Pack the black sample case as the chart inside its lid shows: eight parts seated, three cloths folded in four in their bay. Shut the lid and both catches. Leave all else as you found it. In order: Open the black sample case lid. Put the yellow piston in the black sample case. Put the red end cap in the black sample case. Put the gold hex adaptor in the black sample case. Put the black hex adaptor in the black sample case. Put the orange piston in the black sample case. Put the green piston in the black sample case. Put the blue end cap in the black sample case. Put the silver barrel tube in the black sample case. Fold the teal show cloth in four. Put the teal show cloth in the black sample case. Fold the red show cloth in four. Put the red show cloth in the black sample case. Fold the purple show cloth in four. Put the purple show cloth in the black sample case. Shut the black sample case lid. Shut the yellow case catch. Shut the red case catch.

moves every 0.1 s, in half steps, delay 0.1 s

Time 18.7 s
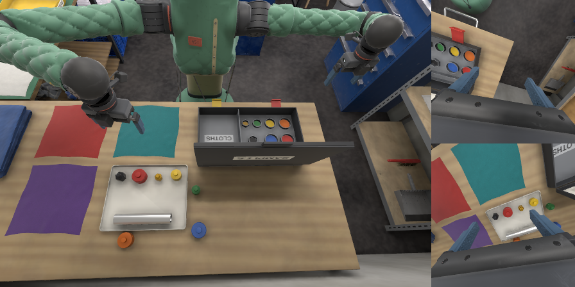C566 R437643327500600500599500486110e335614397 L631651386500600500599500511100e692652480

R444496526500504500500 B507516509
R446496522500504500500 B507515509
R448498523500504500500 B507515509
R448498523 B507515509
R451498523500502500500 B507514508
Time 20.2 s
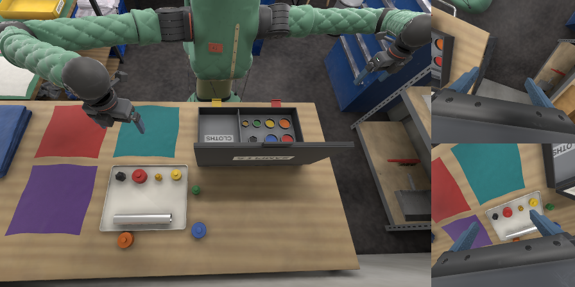C566 R437643327500600500599500486110e342626401 L661651389500600500598500520100e714652488

R474498513500502500500 B503507504
R476498510 B503506504
R481498510500502500500 B502505503
R482498508 B502504503
R484498507 B502504502
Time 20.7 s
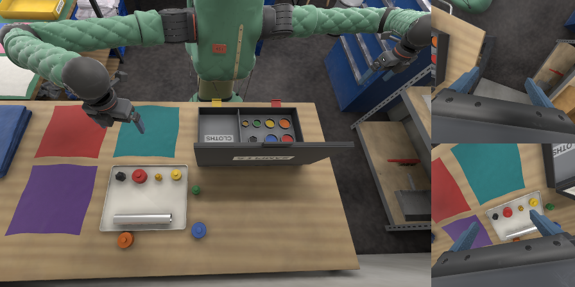C566 R437643327500600500599500486110e344628402 L665651390500600500598500521100e718652490

R490498506 B502503502
R494498503
R496498503 B500501501
hold
R498498503
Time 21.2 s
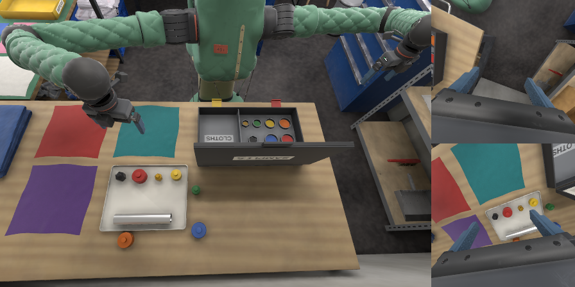C566 R437643327500600500599500487110e345629402 L667651390500600500598500521100e719652490

hold
hold
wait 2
R506508497500498500460
R519520490500498500460
R536538481500496500460
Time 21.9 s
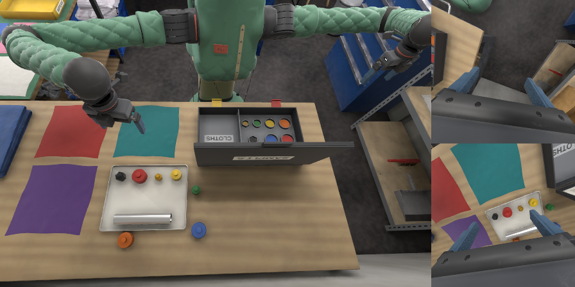C566 R437643327500600500599500487110e345629402 L667651391500600500598500521100e719652490

R548552472500494500460
R558564466500492500460
R562568464500492500500
R562568464498490499500e537502443
R562566464499490497500e539500444
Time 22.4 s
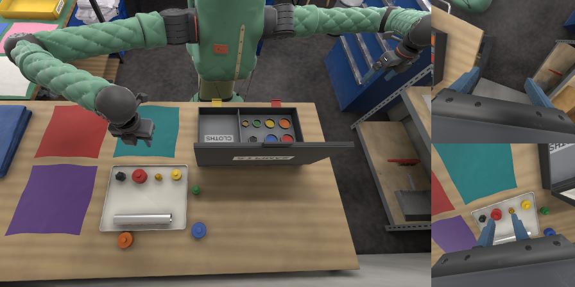C566 R450658319499600500600501492036e351630391 L667651390500600500598500521100e719652490

R562566464498492499500
R561570465498492499500
R554574469498494499500
R544574474499494497500
R530568483e526518466
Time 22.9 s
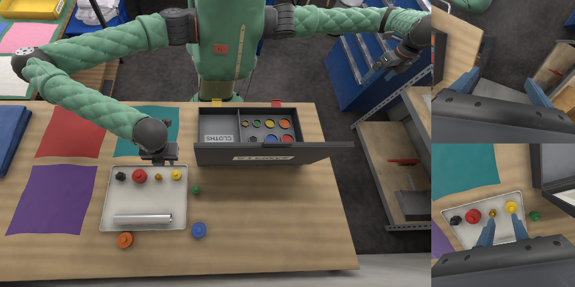C566 R466676309500600500600500500036e361632378 L667651390500600500598500521100e719652490

R518558489
R509540496
R503526499500500500500
R500510500
hold
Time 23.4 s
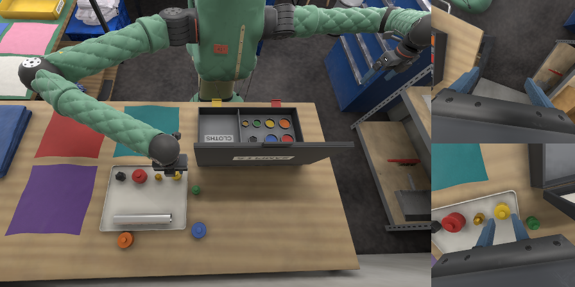C566 R472690306500600500600500502036e364636373 L667651390500600500598500521100e719653491

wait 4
R496496503
hold
hold
hold
R497502501
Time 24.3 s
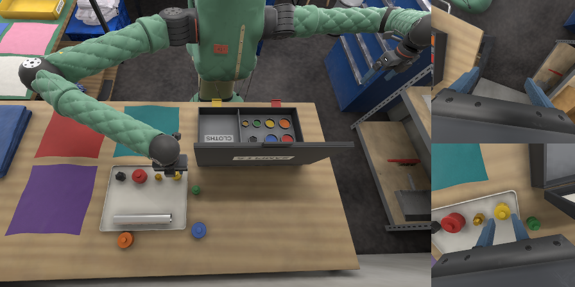C566 R471690306500600500600500502036e364636373 L667651390500600500598500521100e719652491

R497508501
R496520503
R496526503
R496528503
R496522503
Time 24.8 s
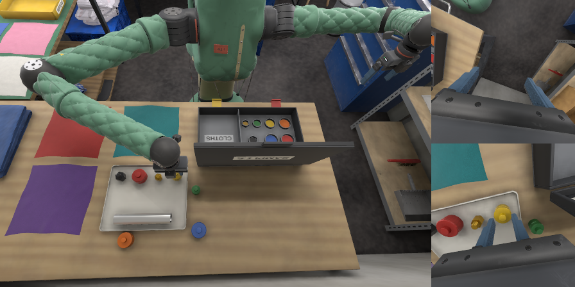C566 R471695306500600500600500502036e364638373 L667651390500600500598500521100e719652491

R496516503
R498508503
R499502502
hold
hold
hold
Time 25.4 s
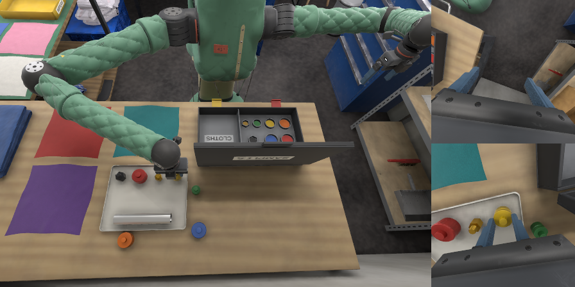C566 R471698306500600500600500502036e363640373 L667651390500600500598500521100e719652491

R497498501500500500492
hold
R498498503500500500492
R498498503500500500492
R499498502500500500492
R499498502498500499492
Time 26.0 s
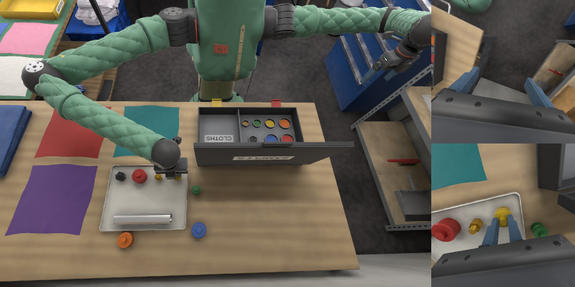C566 R471698307500600500600500502020e363640373 L667651390500600500598500521100e719652491

R499498502498500499493
hold
R497498501
R497498501500500500494
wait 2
R499484502e505490496
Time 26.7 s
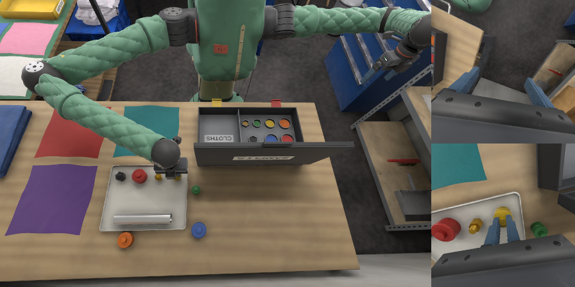C566 R471698306500600500600500502014e363640373 L667651390500600500598500521100e719652491

R498468503
R498446520
R496434539
R495440566
R495454587e479484529
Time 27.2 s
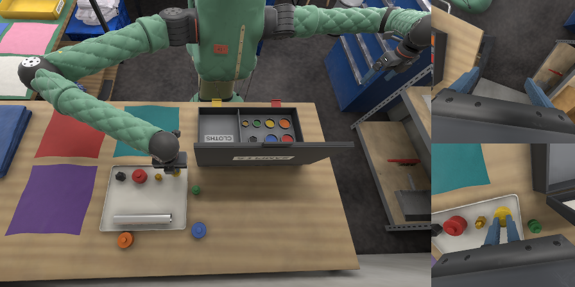C566 R471689310500600499600500502014e362636375 L667651390500600500598500521100e719653491

R498464598e478486531
R505466597e484488525
R522472592
R543474586
R564482570
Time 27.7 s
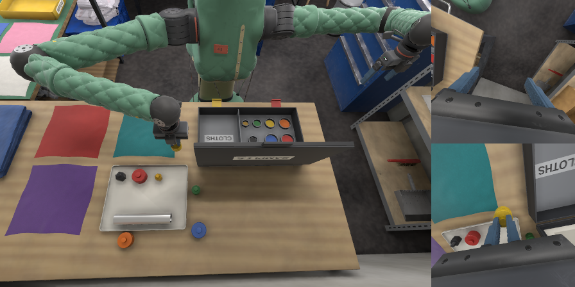C566 R472679334500600499600500502014e356633383 L667651391500600500598500521100e719653490

R581488557e553474443
R591494542e566468432
R595496535
R595498531
R598498530
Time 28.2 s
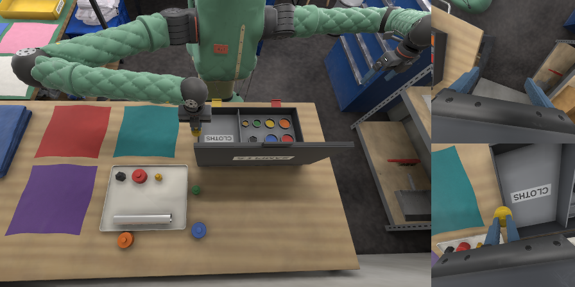C566 R493677347500600500600500502014e369625370 L667652390500600500598500521100e719652490

R598498530e595474429
R596498529e596474435
R593496530e598476440
R597498532
R597498532
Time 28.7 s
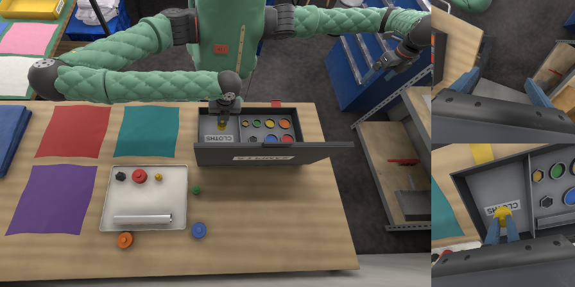C566 R519677355500600500600500502014e393618353 L667651390500600500598500521100e719652490

R596498529
R596496529e610482456
R595496531e611482461
R595496531e611486466
R595498531e615492471
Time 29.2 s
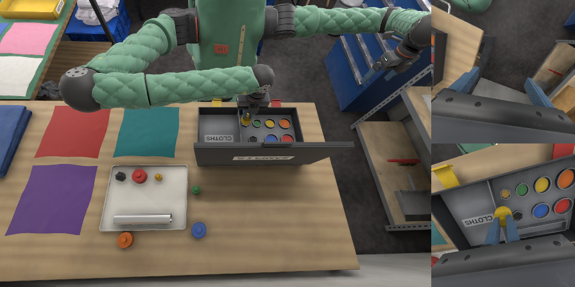C566 R545677362500600500600500502014e421613341 L667651390500600500598500521100e719652490

R596498529e615494475
R593502530e612494480
R582522525
R566544521
R536556513
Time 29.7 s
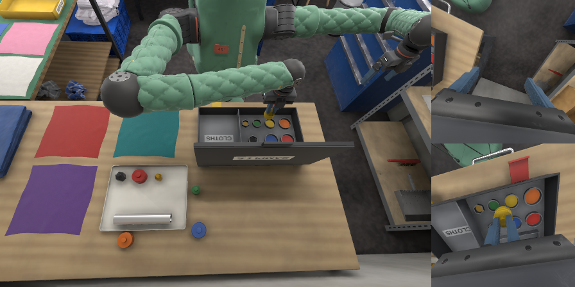C566 R569679370500600500600500502014e449610335 L667651390500600500598500521100e719652490

R512556507
R499542502
R497526501
hold
R498502503
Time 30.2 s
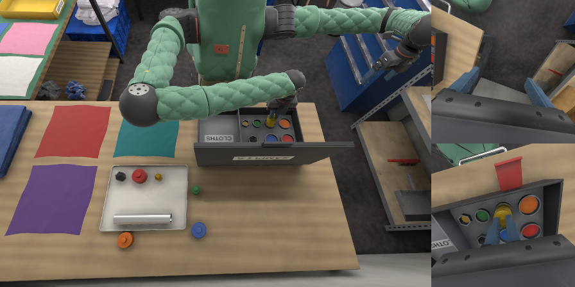C566 R574691371500600500600500502014e456617333 L667651390500600500598500521100e719652490

hold
R497498501
hold
hold
R498502499
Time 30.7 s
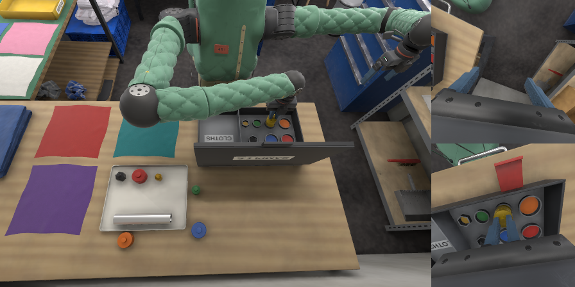C566 R574692371500600500600500502014e456617333 L667651390500600500598500521100e719652490

R499508497
R499510497
R498508499
R497504501
R499502502
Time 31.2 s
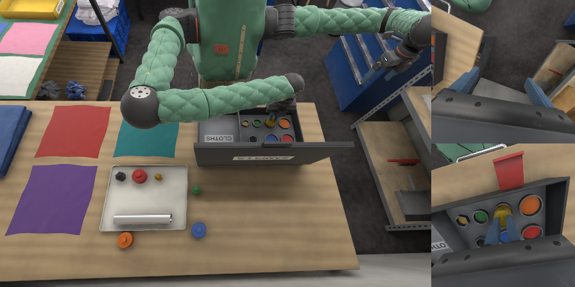C566 R575694370500600500600500502014e456619332 L667651390500600500598500521100e719652490

R499500502
hold
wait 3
R498498503
R498502503
R499504502
